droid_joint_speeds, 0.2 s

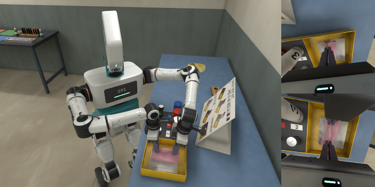R joints 97 9 -87 85 -86 89 -153, 465 42 74, 8 9 -99, 77 -64 0, 4. L joints 113 22 -116 73 -56 80 93, 524 114 74, -10 -12 -99, 77 -64 0, 4. Torso joints 280. Base. Camera 1004 -342 888, -72 39 -57, 49 87 -1

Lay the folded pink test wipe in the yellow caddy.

[-0.02, 0.02, -0.01, 0.02, -0.01, -0.02, 0.00, 1.00, -0.03, -0.01, 0.00, -0.02, -0.01, -0.01, -0.01, 1.00, 0.000, 0.000, 0.000, 0.00]
